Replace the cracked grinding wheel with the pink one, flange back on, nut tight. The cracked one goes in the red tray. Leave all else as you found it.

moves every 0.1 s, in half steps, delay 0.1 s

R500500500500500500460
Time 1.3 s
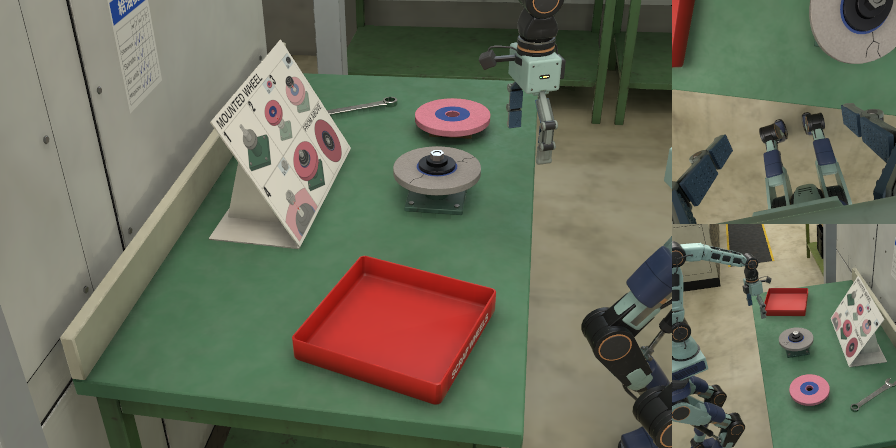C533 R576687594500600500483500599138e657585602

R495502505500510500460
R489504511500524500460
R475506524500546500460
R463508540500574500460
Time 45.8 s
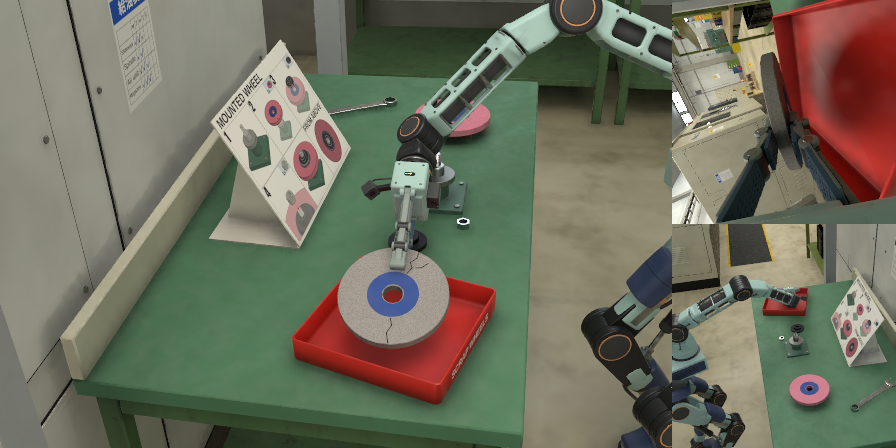C533 R512708534480536409508593535016e597634621

hold
R501506498
R498522491
R496538484
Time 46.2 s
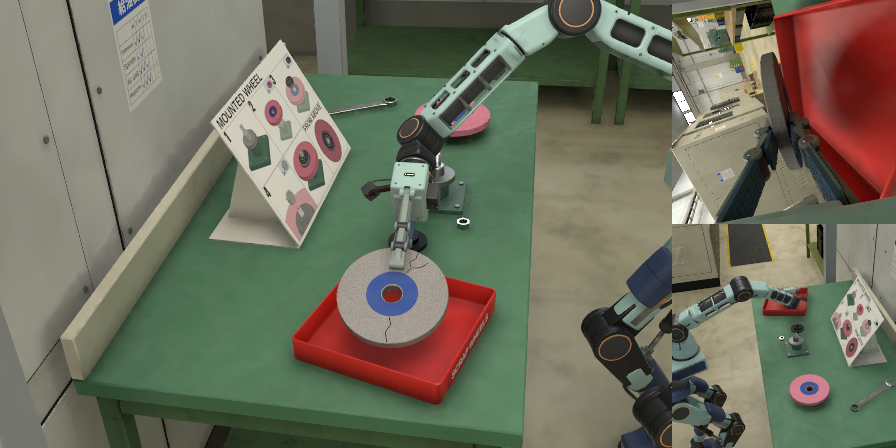C533 R512708534479534408508594533016e596635621

R494546484
R497542487
R499528496
R502512501
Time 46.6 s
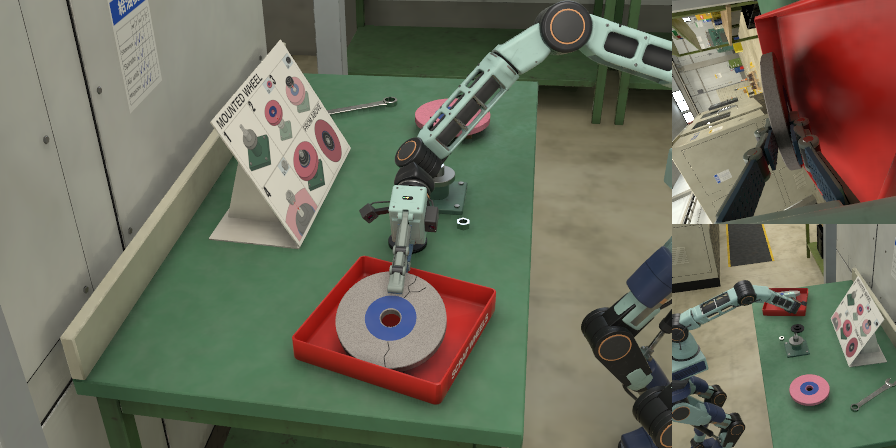C533 R511720531480534408508594533016e592644620

hold
R502504501501500498520
R502502501502500499500
hold
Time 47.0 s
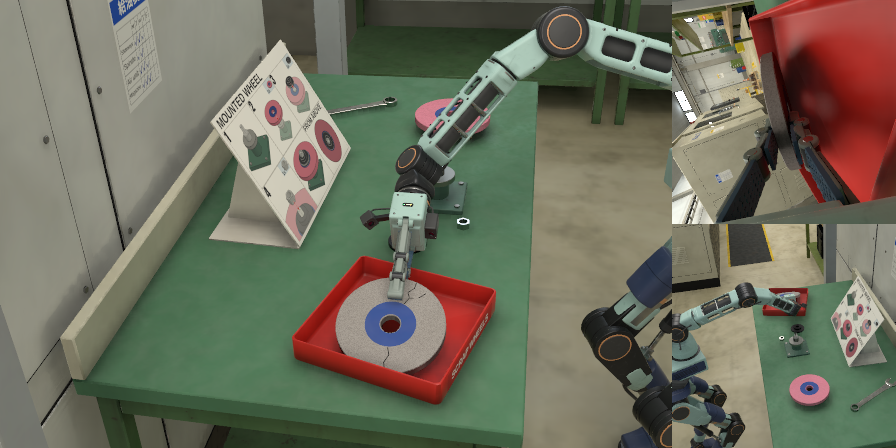C533 R511721531479534408508594533020e592644620

hold
hold
hold
hold
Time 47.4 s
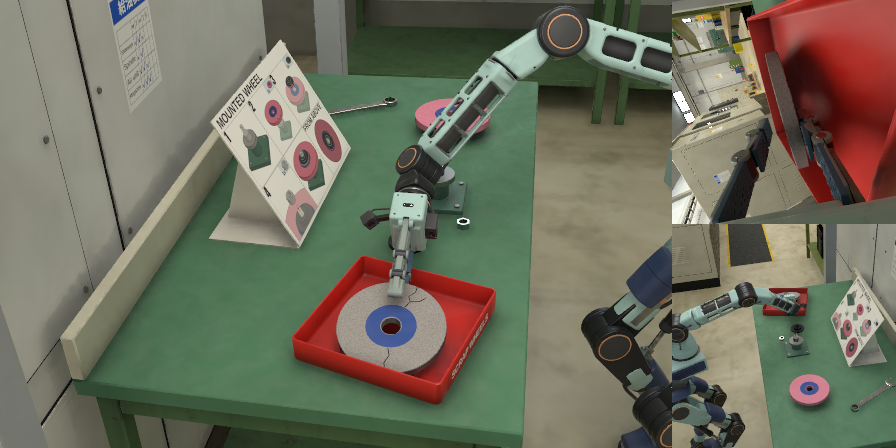C533 R511721531479534408508594533037e592644620

hold
R501500502513500497500
R502502509526500495500
R503502513533500492500
R504508518537500491511
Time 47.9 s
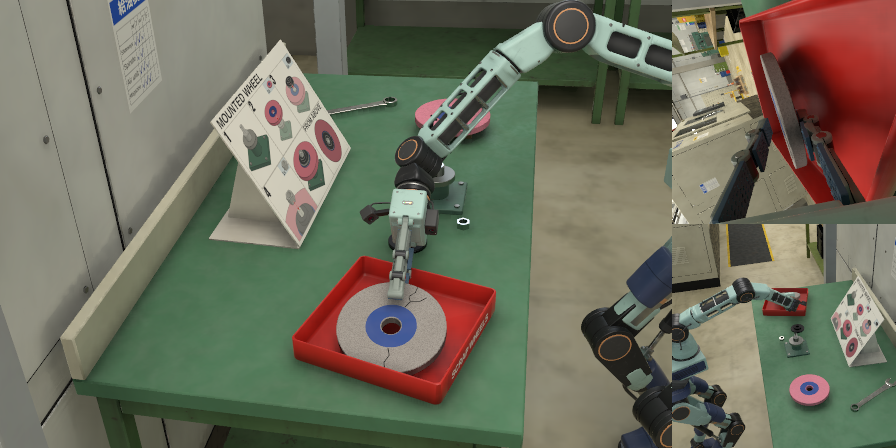C533 R512722532481548414511588547037e594637614

R504510518540500490500
R504510518540500490500
R503510519539500492500
R505510522539500492500
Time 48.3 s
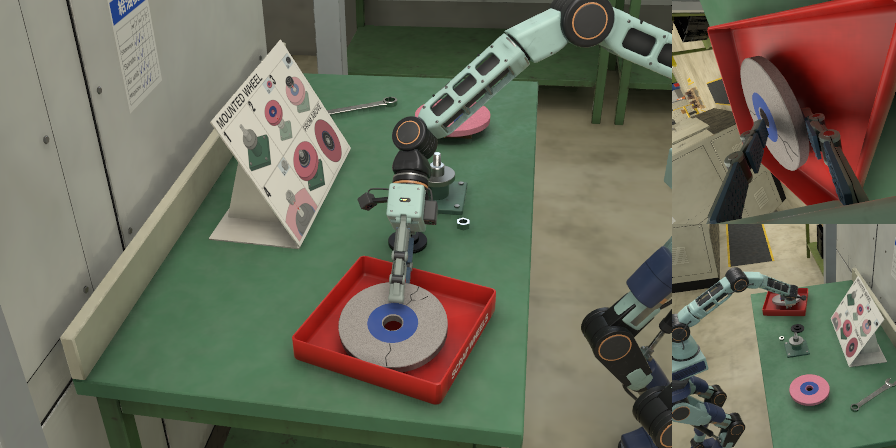C533 R512725536485572432516569570048e597630600

R505508520537500493500
R504506516531500494500
R504502509518500496500
hold
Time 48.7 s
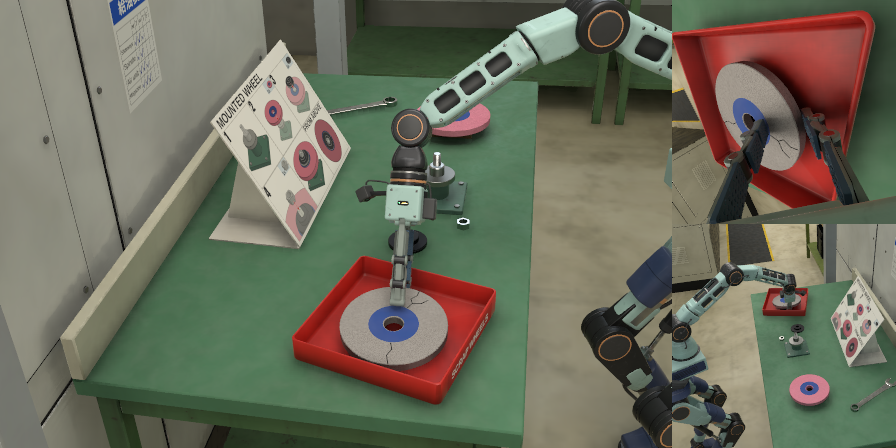C533 R513727539489585449519552583049e599629591

hold
R500498500500500500500
hold
hold
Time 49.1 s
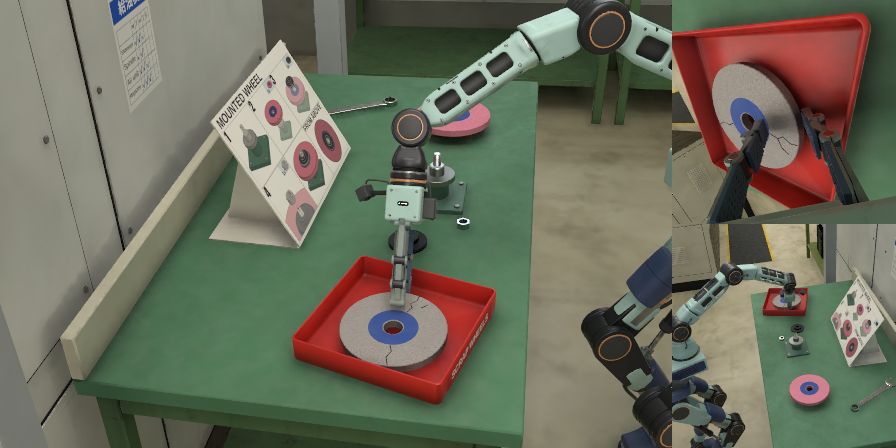C533 R513727540489586450519552584049e599629591

hold
R502480507
R506458516
R510430534
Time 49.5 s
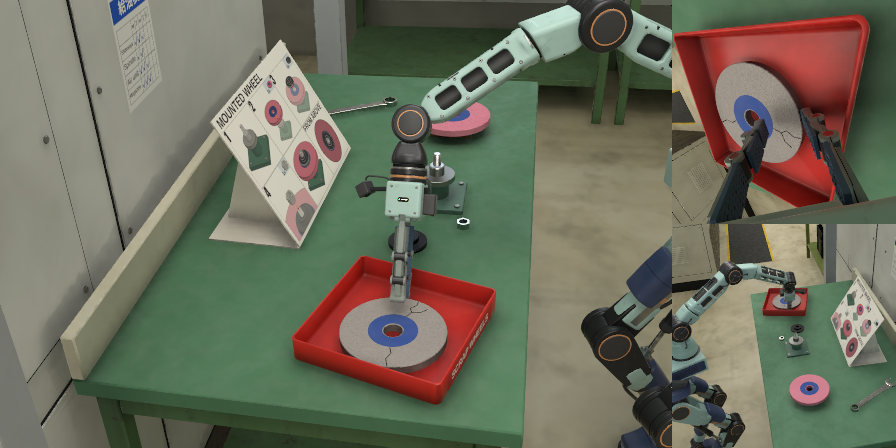C533 R514722541489585449519552583048e600626591

R512414547
R517406562498502499500
R523410576496504499500
R530426591494508500500
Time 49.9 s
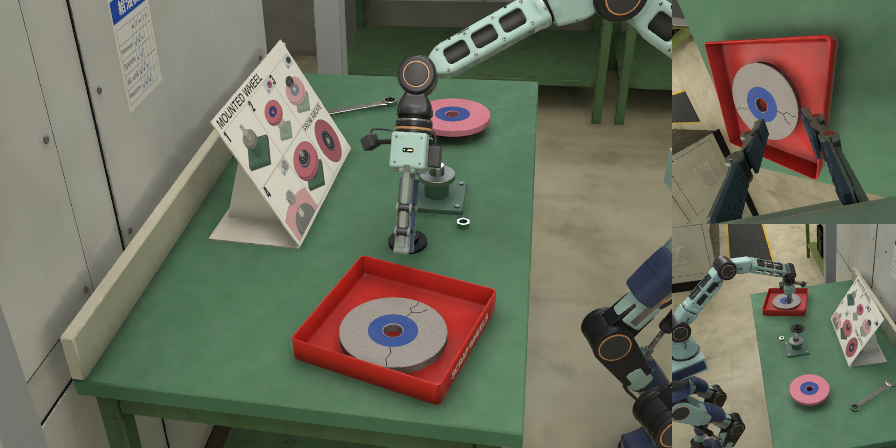C533 R517702554487585448520553582048e609614598

R535444600489512501500e552444547
R542462608484514504500
R545480611484516506500
R546492614482518506500
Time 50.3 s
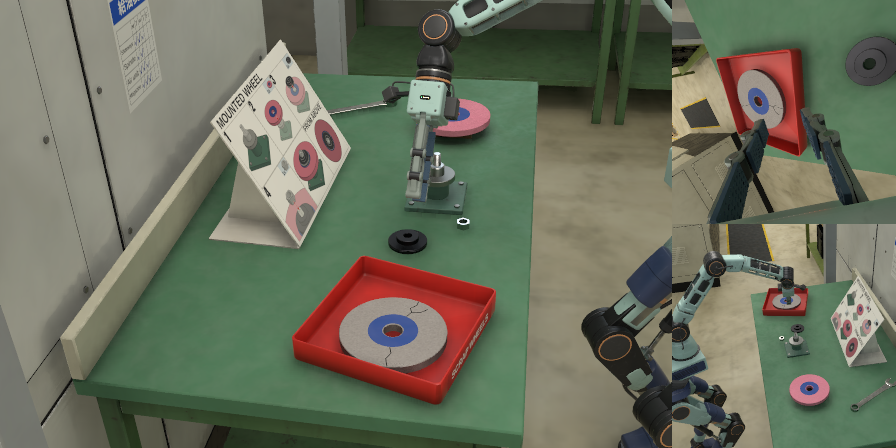C533 R524694574480579443526561575048e618604607

R546496614482518506500
R548500614484520506500
R549500612483520508500
R547500610483518508500
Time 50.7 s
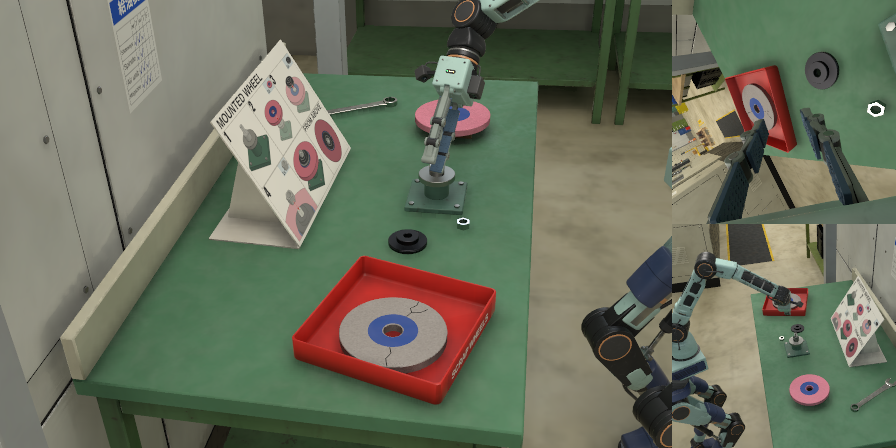C533 R536693603464568436533573560048e631597622

R547500612483518508500
R548500614483520510500
R550500615485520510500
R551504611487522511500
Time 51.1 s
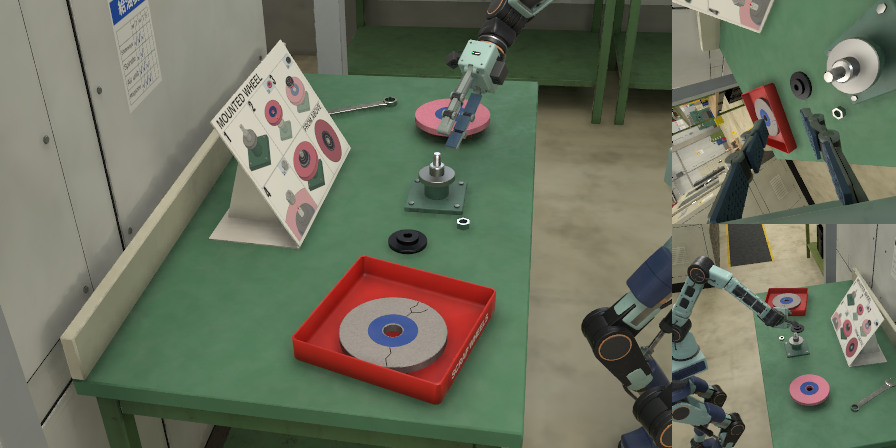C533 R547693627450557435535582545048e636597632

R553508611487524511500
R554510609486524513500
R557514606489526511500
R559518605491528512500
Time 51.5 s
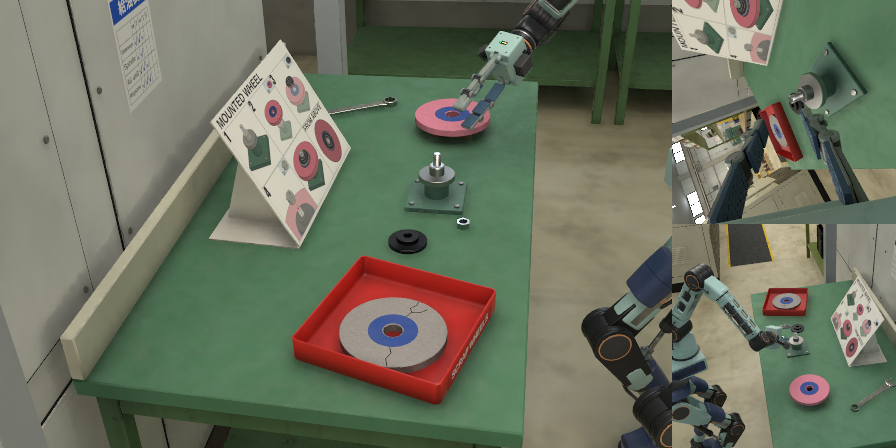C533 R558695652433545441534589530048e641600643

R564522604491530512500
R566526604491532512500
R567526598493532513500
R569530597494534513500
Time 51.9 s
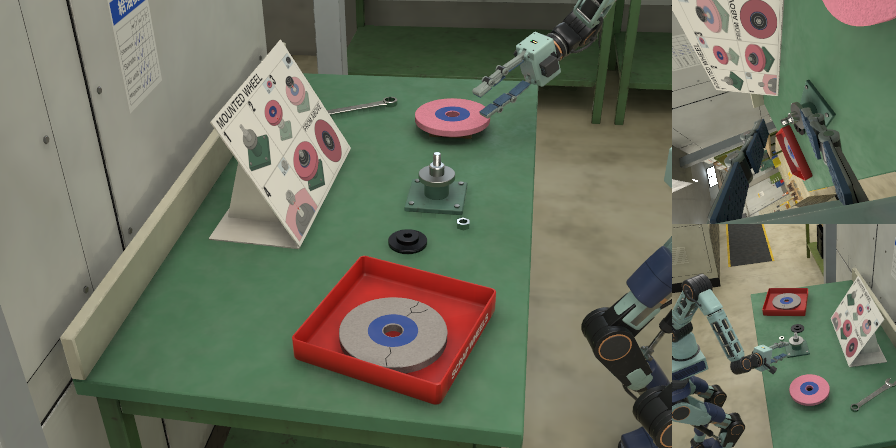C533 R573700675417534457530594516048e647605656

R570534595494536513500
R572536594495536511500
R573536592497536512500
R573536592499536512500
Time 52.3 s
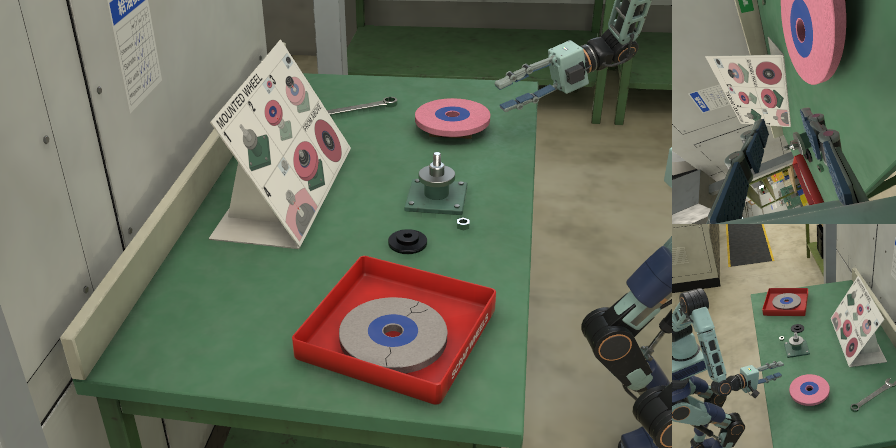C533 R588707696405524480524597505048e654613668

R570536589499534512500
R554528570500528508500
R534518544500518506500
R515506521499510502500
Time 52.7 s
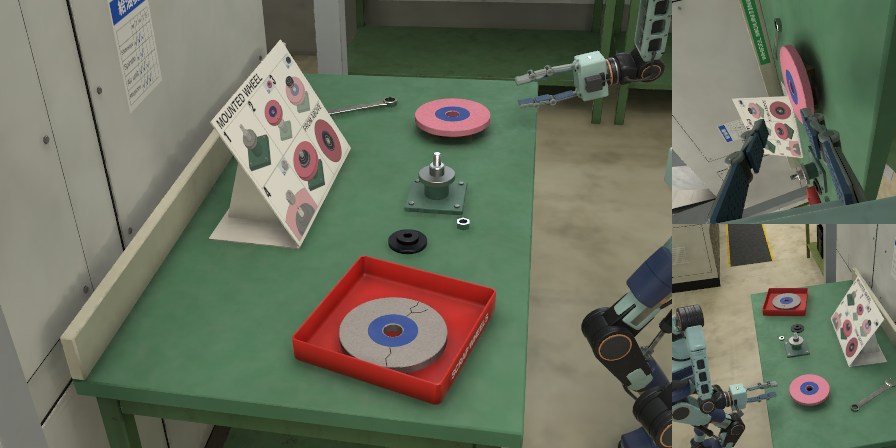C533 R600713711401517500517599500048e661621677

R504502507500504500500
hold
hold
R486516498499500502500
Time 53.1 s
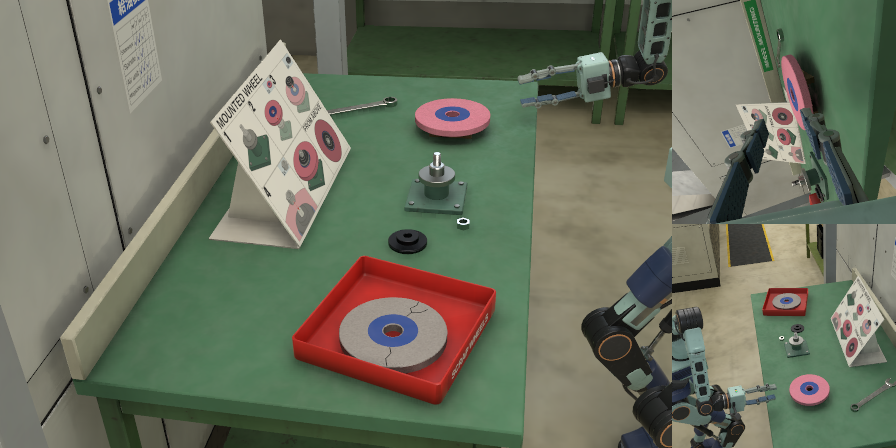C533 R601714712401517501517599500048e661621677

R472532497
R459544498499500504500
R455546498500500506500e473550524
R451540499
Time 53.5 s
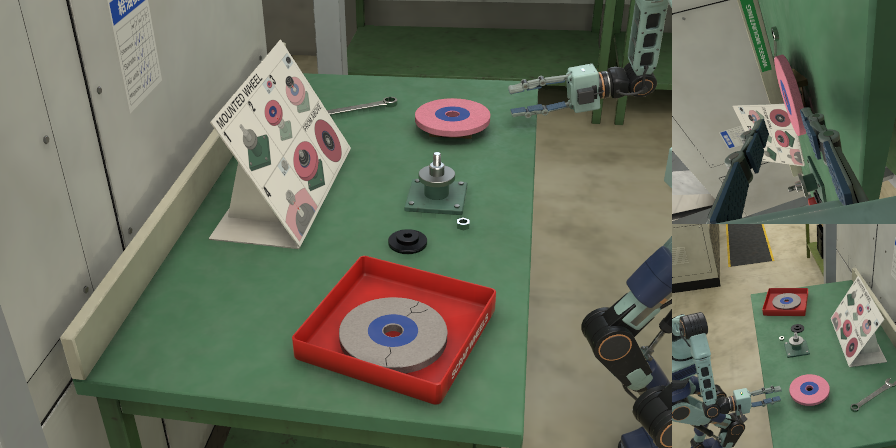C533 R594721711401514501514599499048e659627680

R444528500501500502500
R444512500
R446504500
R448500501
